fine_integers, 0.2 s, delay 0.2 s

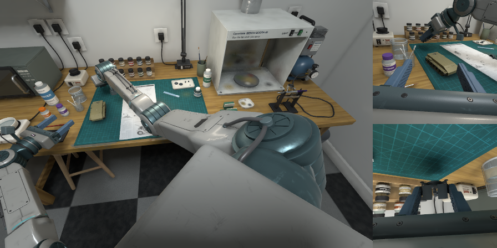R 930 -384 63, 73 -12 -67, 17 99 1, 50. L 785 -107 91, 34 -94 -7, -94 -34 0, 81. Camera 104 -63 582, 41 -52 -75, -79 -61 0
93043,-38446,6342,2014,23008,-812,4956,78481,-10672,9077,15216,-10648,14195,8053

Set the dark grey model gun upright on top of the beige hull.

93070,-38366,7073,2015,23000,-811,4582,78496,-10669,9062,15216,-10645,14195,8053
